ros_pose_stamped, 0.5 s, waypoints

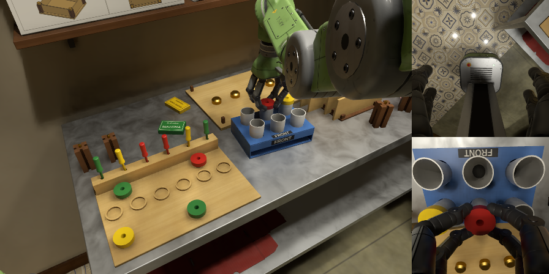R 314 -696 99, 0 0 -100, 74 67 0, 18, tips 19 -17 145, 18 16 145, -18 16 145, -18 -16 145. L 388 15 218, 0 0 -100, 0 -100 0, 126, tips 18 74 147, 18 -74 147, -18 -74 147, -18 74 147. Base. Camera 178 0 554, 34 -70 -63, -92 -39 -6
right_pose: {position: {x: 0.3140, y: -0.6960, z: 0.0993}, orientation: {x: 0.405, y: 0.914, z: 0.000, w: 0.001}}
right_gripper: {position: 0.0175}
right_thumb: {thumb_x: 0.0193, thumb_y: -0.0171, thumb_z: 0.1449}
right_index: {index_x: 0.0184, index_y: 0.0164, index_z: 0.1451}
right_middle: {middle_x: -0.0184, middle_y: 0.0158, middle_z: 0.1448}
right_ring: {ring_x: -0.0184, ring_y: -0.0160, ring_z: 0.1449}
left_pose: {position: {x: 0.3884, y: 0.0146, z: 0.2183}, orientation: {x: -1.000, y: 0.000, z: 0.001, w: 0.001}}
left_gripper: {position: 0.1261}
left_thumb: {thumb_x: 0.0184, thumb_y: 0.0740, thumb_z: 0.1466}
left_index: {index_x: 0.0184, index_y: -0.0741, index_z: 0.1465}
left_middle: {middle_x: -0.0184, middle_y: -0.0741, middle_z: 0.1465}
left_ring: {ring_x: -0.0184, ring_y: 0.0741, ring_z: 0.1465}
base: {forward: 0.0000, left: 0.0000, turn_left: 0.000}

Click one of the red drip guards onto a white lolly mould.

right_pose: {position: {x: 0.3123, y: -0.6941, z: 0.0797}, orientation: {x: 0.405, y: 0.914, z: 0.000, w: 0.001}}
right_gripper: {position: 0.0023}
right_thumb: {thumb_x: 0.0183, thumb_y: 0.0051, thumb_z: 0.1347}
right_index: {index_x: 0.0204, index_y: -0.0164, index_z: 0.1268}
right_middle: {middle_x: -0.0184, middle_y: -0.0162, middle_z: 0.1276}
right_ring: {ring_x: -0.0184, ring_y: 0.0162, ring_z: 0.1276}
left_pose: {position: {x: 0.3875, y: 0.0164, z: 0.2187}, orientation: {x: -1.000, y: 0.000, z: 0.001, w: 0.000}}
base: {forward: 0.0001, left: 0.0000, turn_left: 0.001}
